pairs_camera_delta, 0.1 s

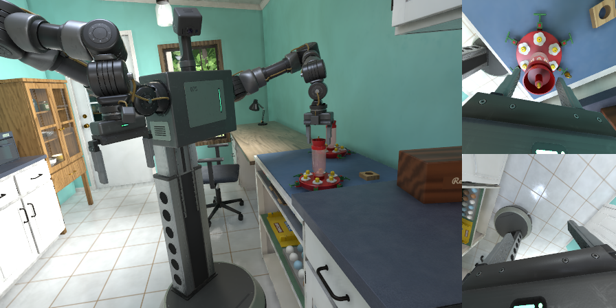R -241 37 625, 10 96 25, -63 25 -73, 110. L 371 -55 1126, 9 96 26, 80 8 -59, 72. Base. Camera 481, -10 -96 -25

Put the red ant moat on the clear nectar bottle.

R: position x=+0 y=+0 z=+0 | L: position x=+0 y=+0 z=+0 grip=-1 | base forward=+0 left=+0 turn_left=+0.0
